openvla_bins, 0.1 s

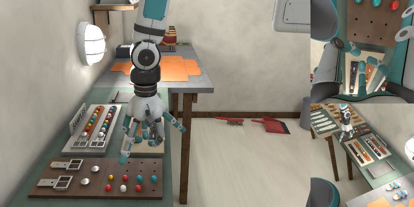R -25 110 734, 0 92 40, -69 -29 67, 22, tips 0 -19 133, 111 -36 131, 11 15 132, -11 15 132, -112 -37 129. Base. Camera 437, -1 -92 -40

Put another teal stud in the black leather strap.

131 133 117 129 141 134 35 128 128 128 128 128 128 128 128 128 128 128 128 128 128 128 128 128 128
